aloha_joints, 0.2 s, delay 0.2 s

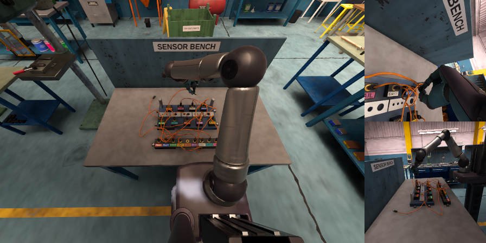R joints -3 37 30 87 114 -72 -100, 585 85 221, -18 -33 -93, 86 -51 1, 3, tips 16 34 124, 16 59 125, 7 45 64, -11 42 57, -22 42 52. Torso joints 751. Base. Head 0 57. Camera 13 154 763, 54 0 -84, 0 -100 0
[-0.048, 0.649, 0.526, 1.517, 1.992, -1.258, -1.750, 0.04, 0.016, 0.034, 0.124, 0.016, 0.059, 0.125, 0.007, 0.045, 0.064, -0.011, 0.042, 0.057, -0.022, 0.042, 0.052, 0.751, 0.000, 0.000, 0.000, 0.000, 1.000]

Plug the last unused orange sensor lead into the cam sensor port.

[-0.028, 0.555, 0.547, 1.653, 1.914, -1.093, -1.654, 0.01, 0.016, 0.040, 0.122, 0.017, 0.052, 0.123, 0.007, 0.045, 0.064, -0.010, 0.042, 0.057, -0.021, 0.041, 0.053, 0.751, 0.000, 0.000, 0.000, 0.000, 1.000]
